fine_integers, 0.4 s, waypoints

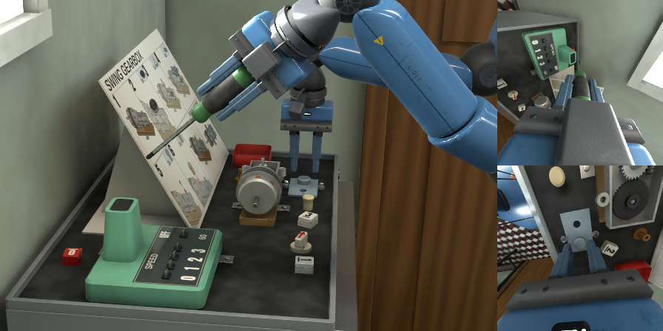R 587 -145 46, 0 0 -100, 100 8 0, 30. L 653 319 299, 73 -12 -67, 67 -11 74, 30. Base. Camera 428 1333 596, 17 -92 -35, -98 -18 2
58678,-14463,4603,-21254,-23081,-9,2980,65345,31908,29937,18413,15697,6935,2991,0,0,0

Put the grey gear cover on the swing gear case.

58579,-14435,1858,-21266,-23092,-42,2980,65342,31908,29957,18407,15690,6942,0,-4,8,3
